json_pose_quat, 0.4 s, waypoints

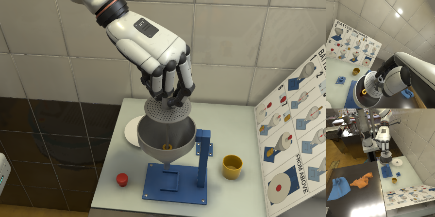R 629 136 1162, 11 -4 -99, 88 -46 12, 14, tips 21 46 176, 34 80 178, 9 81 178, -15 61 80, -31 59 72. Base. Camera 623 -411 1621, -1 74 -67, 100 0 -1
{"arm": {"position": [0.629, 0.136, 1.162], "rotation": [0.046, 0.855, 0.515, 0.038], "gripper": 0.014, "thumb": [0.021, 0.046, 0.176], "index": [0.034, 0.080, 0.178], "middle": [0.009, 0.081, 0.178], "ring": [-0.015, 0.061, 0.080], "little": [-0.031, 0.059, 0.072]}, "base": [0.000, 0.000, 0.000]}

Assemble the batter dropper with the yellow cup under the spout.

{"arm": {"position": [0.628, 0.134, 1.096], "rotation": [0.040, 0.857, 0.512, 0.033], "gripper": 0.000, "thumb": [0.021, 0.060, 0.172], "index": [0.032, 0.073, 0.176], "middle": [0.008, 0.074, 0.174], "ring": [-0.015, 0.061, 0.079]}}
